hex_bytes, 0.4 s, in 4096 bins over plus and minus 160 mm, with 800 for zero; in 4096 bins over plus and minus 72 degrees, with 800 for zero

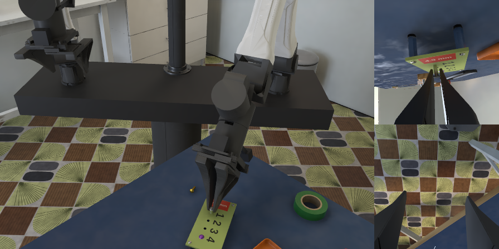R -264 328 704, 2 100 -3, 100 -2 -9, 75. L 50 480 434, -34 64 -69, 88 -4 -47, 8. Camera 525, 0 57 82, 100 0 0

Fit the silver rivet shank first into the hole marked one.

80080080080080080000082F8037F67FC77181BF2D
